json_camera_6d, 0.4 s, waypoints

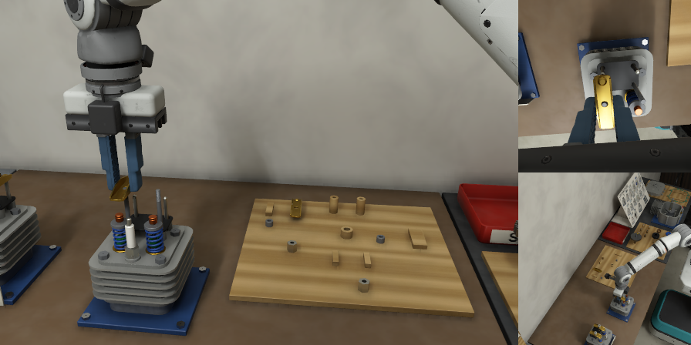R -174 10 671, 0 92 40, 99 5 -11, 18. Base. Camera 450, 0 -92 -40
{"arm": {"position": [-0.174, 0.010, 0.671], "rotation": [0.122, -0.397, 0.910, 0.993, 0.047, -0.112], "gripper": 0.018}, "base": [0.000, 0.000, 0.000]}

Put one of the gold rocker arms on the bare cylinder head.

{"arm": {"position": [-0.174, 0.028, 0.679], "rotation": [0.130, -0.393, 0.910, 0.991, 0.057, -0.117], "gripper": 0.009}, "base": [0.000, 0.000, 0.000]}
